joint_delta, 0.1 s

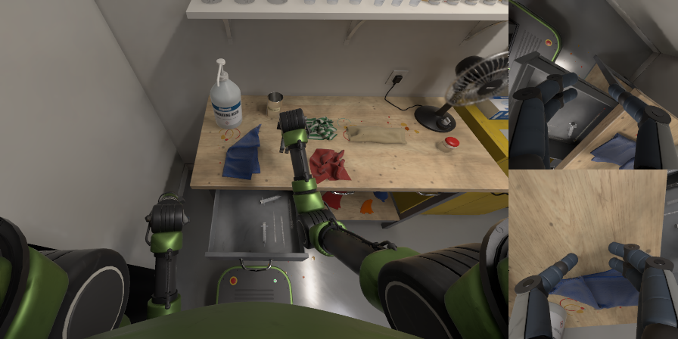R joints -11 22 95 -15 -77 -160, 654 -136 1021, 6 0 -100, -98 18 -6, 41, tips 0 -29 145, 12 28 146, -12 28 146. L joints 3 -29 141 -22 -69 -152, 350 279 982, 12 7 -99, 86 50 14, 40, tips 0 29 146, 12 -28 147, -12 -29 146. Torso joints 705. Base. Head 0 58. Camera 102 0 1697, 53 0 -85, 0 -100 0

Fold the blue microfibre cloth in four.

R507478536497474502500t500500500i500501500m500500500 L500500500500500500499t500500500i500500500m500500500
